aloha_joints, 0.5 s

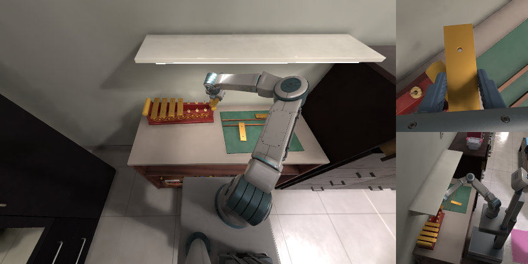R joints 35 66 72 97 80 -71 97, 689 24 172, 43 -27 -86, -52 -85 0, 39. Torso joints 535. Base. Camera -4 151 775, 57 0 -82, 1 -100 0
[0.603, 1.156, 1.253, 1.698, 1.402, -1.247, 1.692, 0.36, 0.535, 0.000, 0.000, 0.000]

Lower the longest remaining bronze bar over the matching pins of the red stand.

[0.528, 1.178, 1.296, 1.731, 1.378, -1.143, 1.450, 0.27, 0.536, 0.000, 0.000, 0.000]
